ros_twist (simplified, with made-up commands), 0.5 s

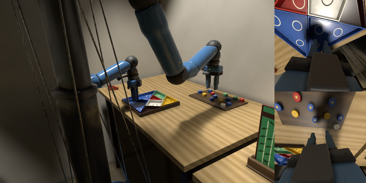R 540 -342 108, 0 0 -100, -25 -97 0, 35. L 340 59 58, 0 0 -100, -96 -27 0, 22. Base. Camera -556 -610 485, 76 56 -33, 56 -82 -9

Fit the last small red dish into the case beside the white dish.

right_twist: {linear: {x: 0.000, y: 0.000, z: 0.000}, angular: {x: 0.00, y: 0.00, z: 0.00}}
right_gripper: {position: 0.035}
left_twist: {linear: {x: 0.000, y: 0.000, z: 0.000}, angular: {x: 0.00, y: 0.00, z: 0.00}}
left_gripper: {position: 0.022}
cmd_vel: {linear: {x: -0.044, y: 0.143}, angular: {z: -0.304}}
